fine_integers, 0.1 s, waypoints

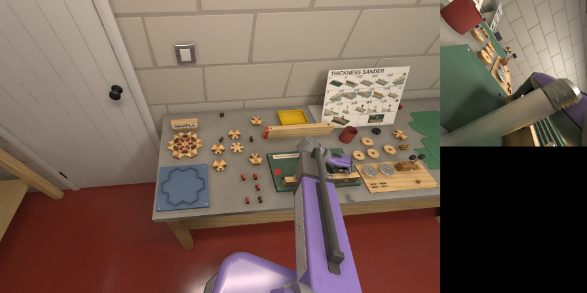R 633 -167 45, -19 -52 -83, 33 -83 44, 0, tips 15 36 120, 16 62 122, 6 35 84, -8 30 75, -18 32 67. Base. Camera 27 196 831, 57 20 -80, 33 -94 0
63263,-16701,4459,25784,3781,-3784,0,1527,3584,11981,1578,6227,12216,604,3470,8375,-821,3031,7526,-1755,3162,6740,0,0,0

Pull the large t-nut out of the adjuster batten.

63263,-16767,4241,25790,3787,-3887,0,1777,5482,11074,2022,3686,11314,665,3263,7874,-815,2908,7044,-1621,3026,6233,-7,1,1
